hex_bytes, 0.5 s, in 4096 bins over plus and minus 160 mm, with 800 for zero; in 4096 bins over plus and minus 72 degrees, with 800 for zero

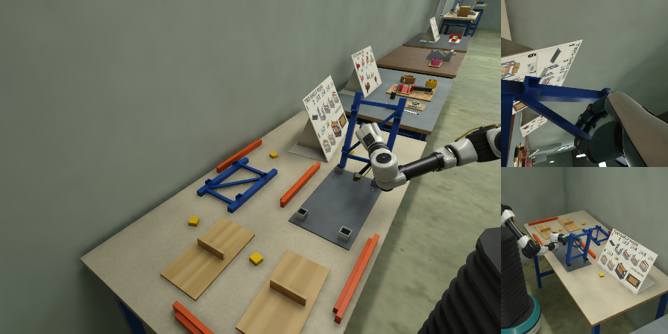R 452 478 946, 54 22 81, -62 -55 56, 6, tips 15 36 124, 24 57 125, 7 57 125, -10 43 56, -22 42 51. Base. Camera 679, 0 56 83, 100 0 0

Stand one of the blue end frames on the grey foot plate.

84B7E881380C7DB854FFF800800800800800800800800800800800800800800800800800800
